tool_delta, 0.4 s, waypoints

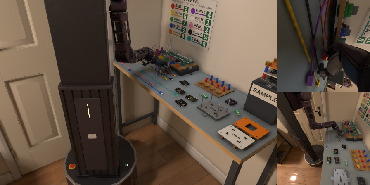R 193 641 1261, 38 67 -64, 86 0 52, 12, tips 14 22 91, 14 57 91, 5 36 60, -9 34 53, -18 32 47. Base. Camera 1446, 0 53 85, 100 -1 0

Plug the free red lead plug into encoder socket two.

R486500479499500499499t500500500i500500499m499500502r500500502l500500502 B500500500
